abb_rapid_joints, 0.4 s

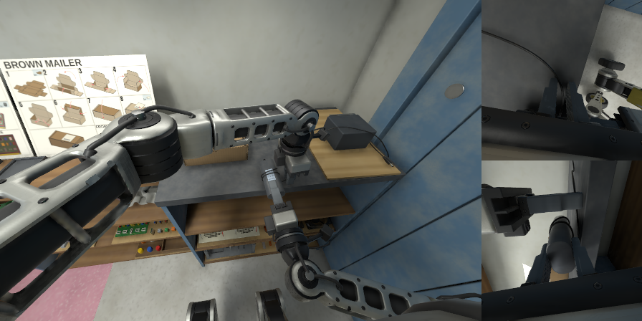R joints -3 40 -61 126 -75 -67 166, 370 -134 849, 100 1 0, 0 -25 -97, 30. L joints 82 -21 -95 53 -92 78 -16, 414 -194 833, 0 -10 -99, -100 0 0, 15. Torso joints 359. Base. Camera 120 -10 1234, 69 -9 -72, -13 -99 0
T_ROB_R: MoveAbsJ [-3.3,39.5,-61.1,126.5,-75.5,-66.8,166.3], vmax, fine, tool0;
T_ROB_R: g_MoveTo 29.8;
T_ROB_L: MoveAbsJ [82.2,-20.9,-95.4,52.9,-92.5,77.8,-16.0], vmax, fine, tool0;
T_ROB_L: g_MoveTo 14.7;
Set_torso [359.5];
Set_base [0.0,0.0,0.0];

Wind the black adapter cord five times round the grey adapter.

T_ROB_R: MoveAbsJ [-3.6,39.0,-61.3,124.7,-76.7,-66.7,168.1], vmax, fine, tool0;
T_ROB_R: g_MoveTo 69.1;
T_ROB_L: MoveAbsJ [82.2,-20.9,-95.4,52.8,-92.5,77.8,-16.1], vmax, fine, tool0;
